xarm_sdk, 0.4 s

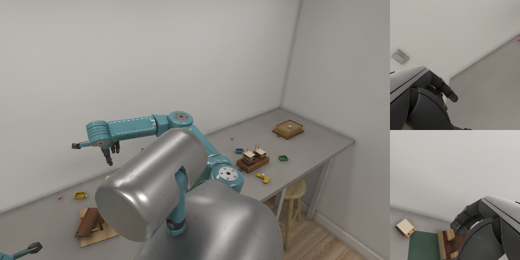R 579 -282 233, 5 -9 -99, 50 -86 10, 55, tips 15 12 124, 21 82 125, 4 82 125. L 518 197 214, 21 -2 -98, -97 9 -21, 33, tips 15 -14 124, 16 -80 126, 6 -44 74. Base. Camera -93 280 844, 41 -76 -51, -88 -48 1
right.set_servo_cartesian([579.1, -282.1, 233.3, 174.1, 0.0, 30.0])
right.set_gripper_position(484)
right.move_thumb(15.0, 12.0, 124.1)
right.move_index(20.9, 81.8, 125.5)
right.move_middle(4.0, 81.7, 125.3)
left.set_servo_cartesian([518.3, 196.7, 213.8, -167.7, 0.0, -95.2])
left.set_gripper_position(294)
left.move_thumb(15.0, -13.8, 124.4)
left.move_index(15.6, -80.3, 125.7)
left.move_middle(6.4, -43.7, 74.1)
base.move(0.0, 0.0, 0.0)

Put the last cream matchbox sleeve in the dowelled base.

right.set_servo_cartesian([606.5, -298.0, 182.2, 176.0, 0.0, 28.2])
right.set_gripper_position(487)
right.move_thumb(15.1, 11.8, 124.1)
right.move_index(20.8, 82.0, 125.5)
right.move_middle(4.0, 81.9, 125.3)
left.set_servo_cartesian([518.3, 196.9, 213.7, -167.7, 0.0, -95.2])
left.set_gripper_position(297)
left.move_thumb(15.3, -14.1, 124.4)
left.move_index(15.6, -80.4, 125.7)
left.move_middle(6.4, -44.0, 74.0)
base.move(0.1, 0.2, 0.0)
